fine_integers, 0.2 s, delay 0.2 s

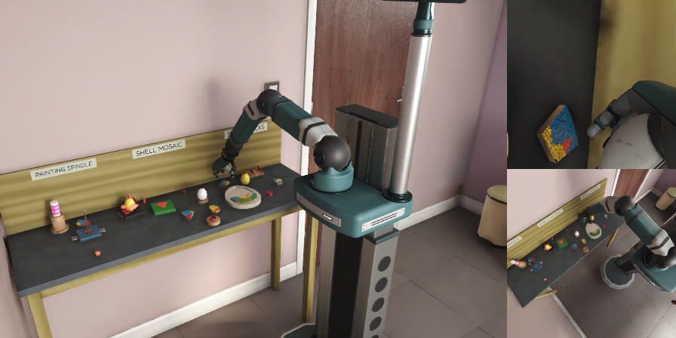R 63 -706 39, -47 -21 -86, 66 -73 -18, 31, tips 15 15 125, 15 79 125, 6 43 74. Base. Camera 931 926 924, -48 -77 -42, -85 53 0
6256,-70590,3883,27833,11457,-8411,3101,1517,1491,12453,1480,7873,12526,623,4312,7419,0,0,0

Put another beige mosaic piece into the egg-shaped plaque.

6979,-70091,3751,27655,8901,-7303,3070,1500,1454,12449,1504,7806,12513,625,4318,7373,-8,0,-3
